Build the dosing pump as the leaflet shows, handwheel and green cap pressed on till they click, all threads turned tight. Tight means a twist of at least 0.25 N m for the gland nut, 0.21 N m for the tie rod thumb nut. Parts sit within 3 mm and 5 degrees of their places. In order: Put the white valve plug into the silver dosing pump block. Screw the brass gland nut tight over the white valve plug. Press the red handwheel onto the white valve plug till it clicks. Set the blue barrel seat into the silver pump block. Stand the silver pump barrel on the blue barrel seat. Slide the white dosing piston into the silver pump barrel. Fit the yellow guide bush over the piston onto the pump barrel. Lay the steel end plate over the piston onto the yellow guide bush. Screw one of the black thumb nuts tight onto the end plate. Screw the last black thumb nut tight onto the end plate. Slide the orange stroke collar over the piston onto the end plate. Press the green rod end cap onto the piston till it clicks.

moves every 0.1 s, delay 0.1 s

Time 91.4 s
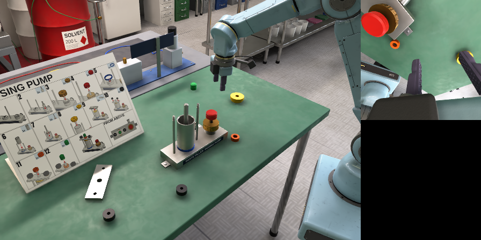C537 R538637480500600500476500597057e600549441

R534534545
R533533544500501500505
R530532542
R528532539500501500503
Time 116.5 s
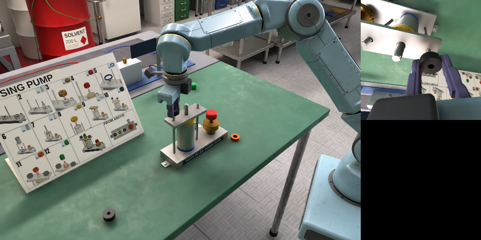C537 R497628433499600499462499408030e577565445

R500511500500500501500
R500506500
hold
hold
R502502499500522499500
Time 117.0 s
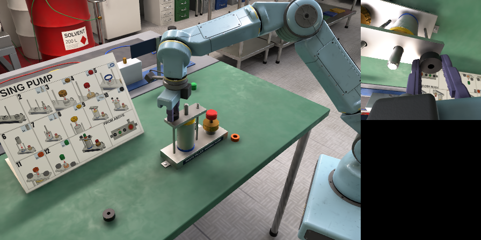C537 R497631433498600499462499408030e577565446

R504501497500544499500
R504501496500550499500
R503501495500550499500
R502501494500551499500
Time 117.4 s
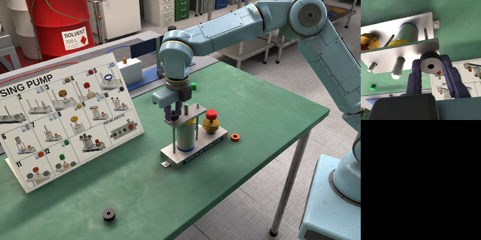C537 R498631432499600499422499438030e578563443

R501501494500552499500e500495489
R499501494500552499500e499496489
R498501494500553499500e497497487
R496501494500552499500
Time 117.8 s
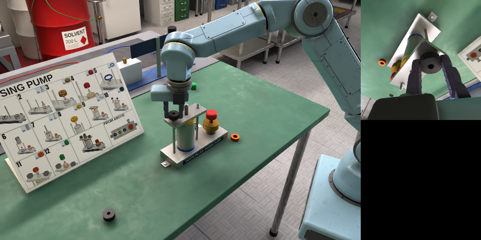C537 R499631429499600499401499510029e578560437

R495501495500552499500
R494501496500552500500
R493501497500551500500
R492501498500553500500
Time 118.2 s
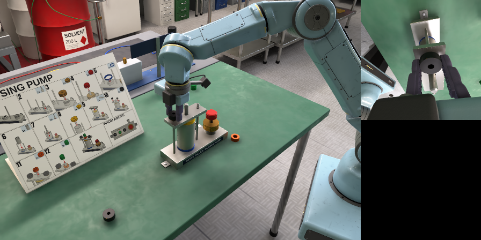C537 R498631426499600500437500578029e577559431

R492501499500554500500
R492501501500554500500
R492501502500554500500
R492501504500555500500
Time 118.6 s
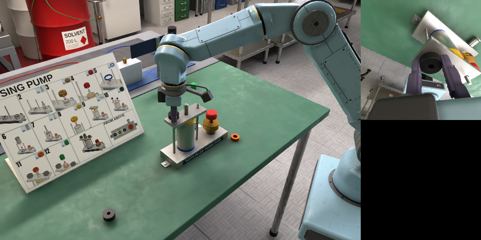C537 R496631425499600500512500599029e575559425

R493501505500554500500
R494501506500554500500
R495501507500555500500e495504494
R497501508500554500500
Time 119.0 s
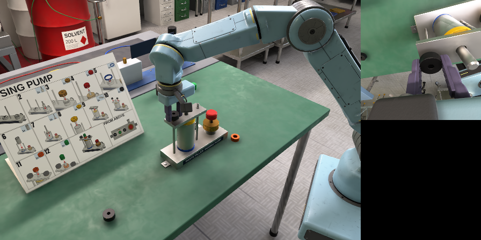C537 R493631426499600500581501558029e572560420

R498501508500554500500
R500501508500556500500
R501501508500556500500
R503501507500554500500
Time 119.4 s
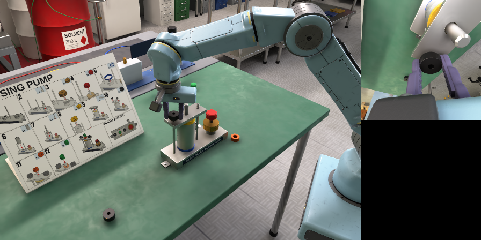C537 R492631429499600500598501480029e571561416

R504501506500555500500
R505501505499556500500
R506501504500554500500
R506501502500555499500
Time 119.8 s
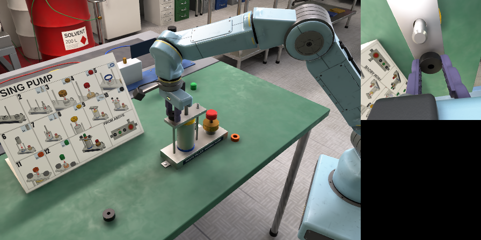C537 R493631432499600500552501414029e571561411

R506501501499554499500
R506501499500554500500
R506501498500555500500
R505501497500546500500
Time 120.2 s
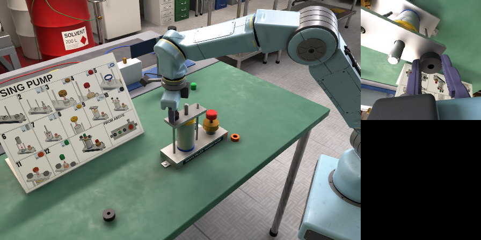C537 R496631433499600500472500404029e571561405

R502501498500524500500e501499495
R500501499500507500500
R499501499500501500500
hold
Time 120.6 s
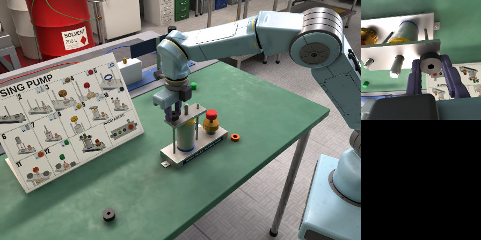C537 R498631432499600500435500424029e571560401

hold
R500501501500499500510
R501501502500499500512e499501497
R501501502500500500500
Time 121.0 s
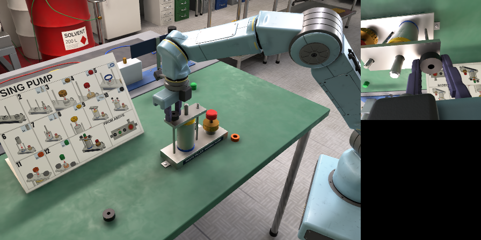C537 R498631432499600500435500424034e571560402

hold
hold
R500500501500496500500
R498500502500476500500
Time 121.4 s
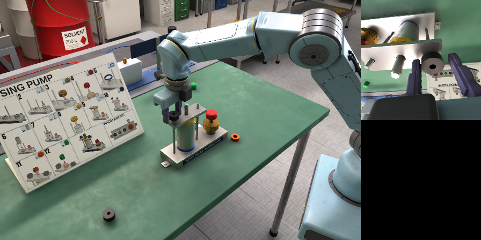C537 R498631432499600500435500424042e571561401

R495500504500455500500
R493500503500447500500
R492500501500446500500
R491499499500445500500
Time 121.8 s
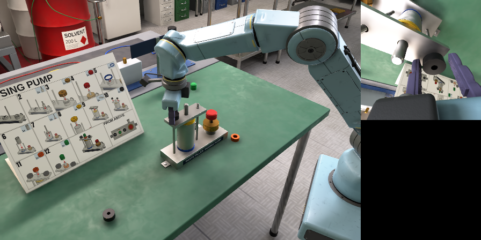C537 R496632434499600500495500400042e571561406

R491500498500444500500
R492500496500444500500
R493500494500445500500
R494500493500444500500
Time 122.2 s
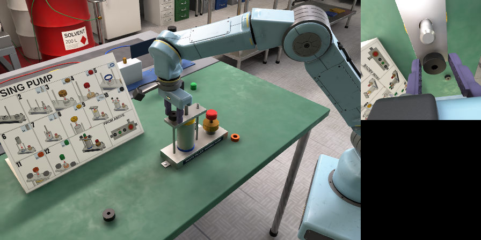C537 R492631432499600501572501430042e570562412

R496501492500444500500
R498500491500445500500
R500500491500445500500
R502500491500444500500
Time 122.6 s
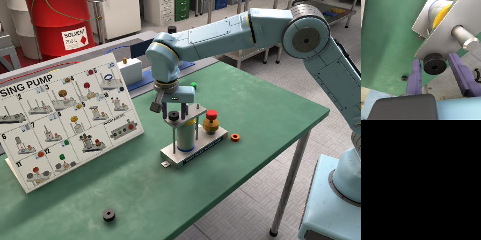C537 R491631429499600500600501507042e570562416

R504500492500444500500
R506500493500445500500
R507500493500444500500
R507499495500445500500
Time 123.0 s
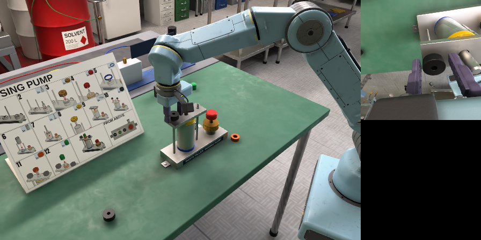C537 R493632425499600500560501580042e572561420

R508500497500445500500e508497514
R509500500500446500500e508497515
R509500502500447500500e508497514
R508500502500447500500
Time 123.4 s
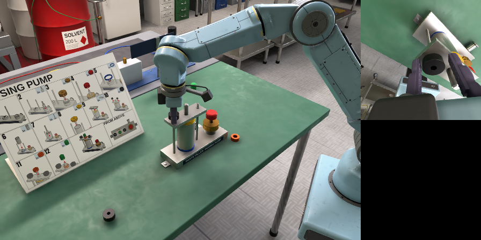C537 R496631425499600500482500598042e575559426

R508500504500448500500
R507500506500448500500
R505500507500449500500
R503500507500450500500
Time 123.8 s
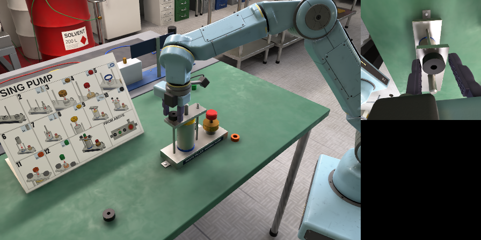C537 R499631427500600500417500556042e578559431

R502500508500450500500
R501500508500449500500
R499500508499450500500
R498500508499450500500
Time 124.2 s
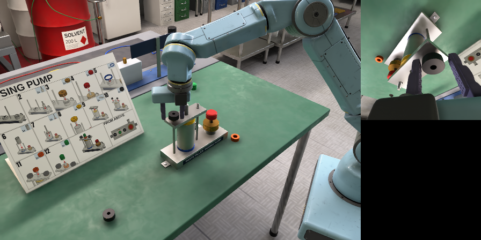C537 R500631430500600500402500482042e579560437

R496500508500451500500
R495500506500453501493
R496500502500470500500
R497501500500489500482
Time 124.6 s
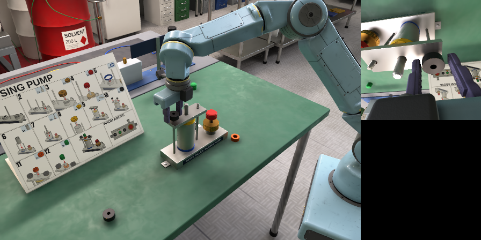C537 R499631433499600500436499423036e578563443

R498500498
hold
hold
R501500500500503500500
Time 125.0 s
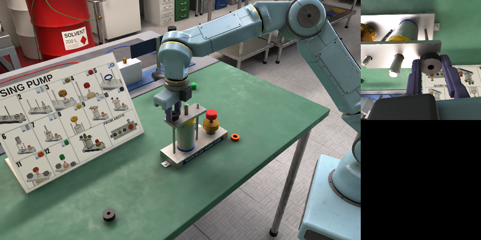C537 R498631432499600500440499420029e577564443

R502500499500520500500e501498499
R504500496500540500490
R504500495500549500500
R503500494500551500500
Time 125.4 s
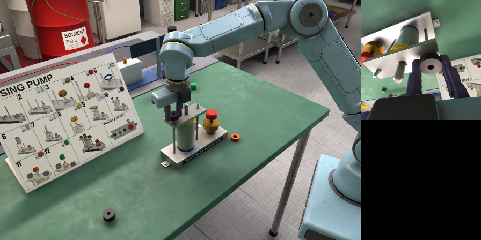C537 R499631431499600500413499450029e578563442

R502500493500550500500
R500500493500550500500
R499500493500551500500
R497500493500552500500
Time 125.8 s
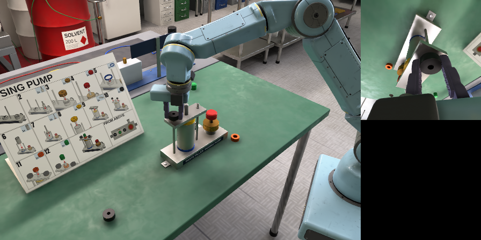C537 R499631428499600500403499524029e578560436

R496500494500552500500
R494500494500553500500
R493500495500553500500
R492500497500552500500e494503491
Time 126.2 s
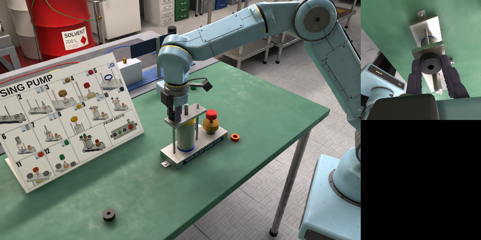C537 R498631426499600500450499587029e577559429

R492500498500552500500
R491501500500553500500
R491501501500555500500
R492501503500556500500
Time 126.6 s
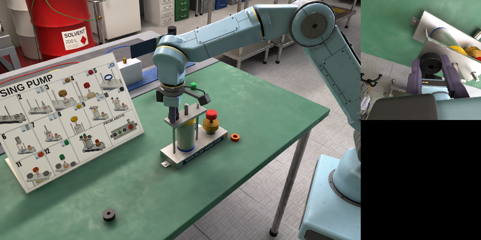C537 R495632425499600500528500596029e574559424

R492501504500556500500
R493501506500555500500
R495501507500555500500
R496501508500555500500
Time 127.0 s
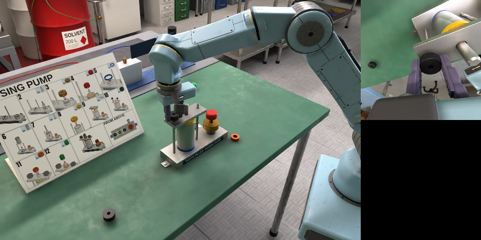C537 R493632427499600500591500542029e572561419

R498501508500555500500
R499501508500556500500
R501501508500556500500
R503501507500555500500
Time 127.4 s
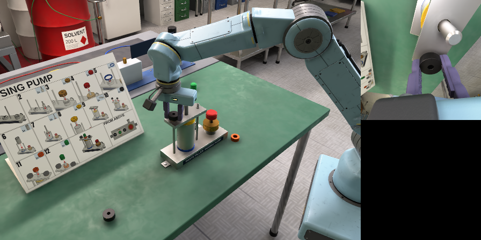C537 R492632430499600500592501460029e570561415

R504501507500555500500
R506501505500556500500
R506501504500556500500e501498490
R507501502500555500500
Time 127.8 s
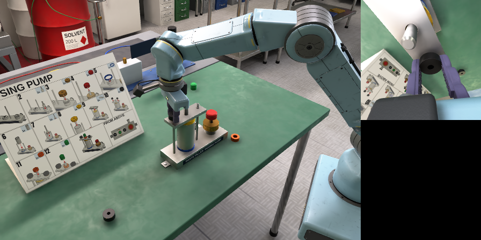C537 R494632432499600500531501405029e570561409

R507501501500556500500
R507501499500556500500
R507501498500552500500
R504501498500531500500
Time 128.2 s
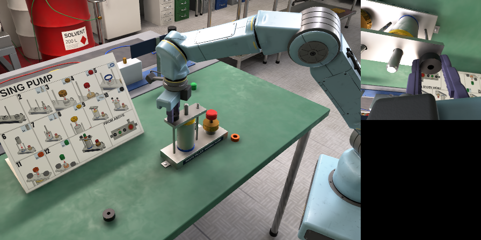C537 R497632432499600500450500413029e571560403

R502501499500512500500
hold
hold
R501501501500499500510
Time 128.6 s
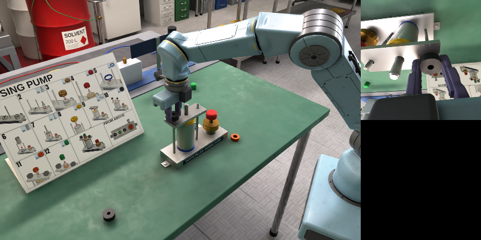C537 R498632432499600501434500425029e571561400

R502501501500499500512
hold
hold
hold
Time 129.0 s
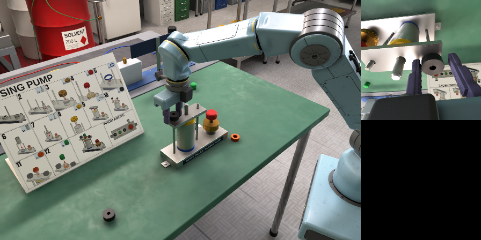C537 R498632432499600501434500425041e571560400

R499500501500496500500
R497500503500476500500
R495500505500455500500
R492500504500446500500
